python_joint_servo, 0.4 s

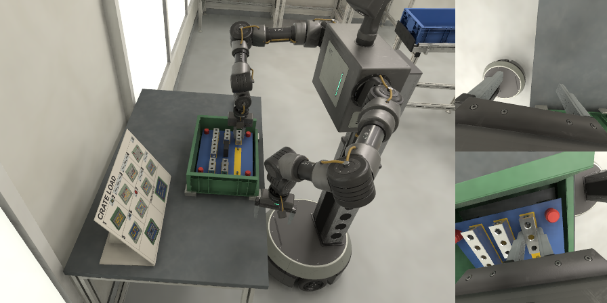R joints 87 11 -114 102 -66 -8 98, 454 -90 88, 0 0 -100, -99 14 0, 24. L joints 95 59 -123 121 -64 -12 -139, 390 390 113, 0 0 -100, 96 -30 0, 110. Torso joints 867. Base. Camera 665 1077 1096, -10 -72 -68, -99 9 5
right.servo_j([1.522, 0.186, -1.997, 1.775, -1.152, -0.134, 1.715])
right.gripper.move(0.024)
left.servo_j([1.655, 1.031, -2.144, 2.114, -1.112, -0.214, -2.421])
left.gripper.move(0.110)
torso.move(0.867)
base.move(0.000, 0.000, 0.000)

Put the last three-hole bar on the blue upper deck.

right.servo_j([1.521, 0.186, -1.997, 1.773, -1.152, -0.133, 1.713])
right.gripper.move(0.038)
